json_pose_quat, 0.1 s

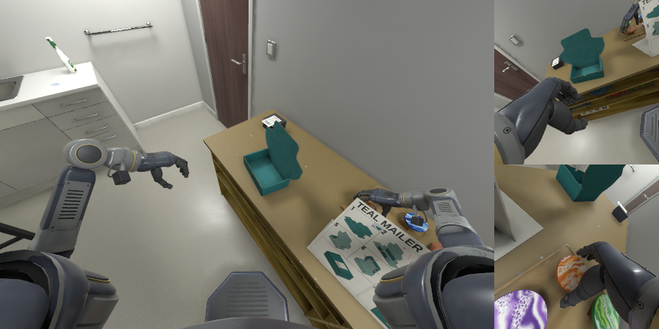R 419 -554 855, 0 0 -100, 68 74 0, 96, tips 15 -12 123, 21 104 125, 4 106 125, -13 106 122, -28 104 103. L 422 231 1097, -6 -18 -98, -70 71 -9, 45, tips 15 -17 125, 21 -77 125, 4 -77 125, -12 -78 122, -28 -80 109. Base. Head -1 51. Camera 110 -2 1560, 63 -1 -78, -1 -100 0
{"right": {"position": [0.419, -0.554, 0.855], "rotation": [0.001, -0.362, -0.932, -0.001], "gripper": 0.096, "thumb": [0.015, -0.012, 0.123], "index": [0.021, 0.104, 0.125], "middle": [0.004, 0.106, 0.125], "ring": [-0.013, 0.106, 0.122], "little": [-0.028, 0.104, 0.103]}, "left": {"position": [0.422, 0.231, 1.097], "rotation": [0.064, 0.374, -0.922, 0.073], "gripper": 0.045, "thumb": [0.015, -0.017, 0.125], "index": [0.021, -0.077, 0.125], "middle": [0.004, -0.077, 0.125], "ring": [-0.012, -0.078, 0.122], "little": [-0.028, -0.080, 0.109]}, "base": [0.000, 0.000, 0.000], "head": [-0.009, 0.888]}

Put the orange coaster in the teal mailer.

{"right": {"position": [0.419, -0.553, 0.847], "rotation": [0.000, -0.362, -0.932, 0.000], "index": [0.021, 0.105, 0.125], "little": [-0.028, 0.105, 0.102]}, "left": {"position": [0.421, 0.232, 1.097], "rotation": [0.064, 0.374, -0.922, 0.074], "thumb": [0.015, -0.017, 0.124], "middle": [0.004, -0.077, 0.126], "ring": [-0.012, -0.077, 0.122], "little": [-0.028, -0.079, 0.109]}}
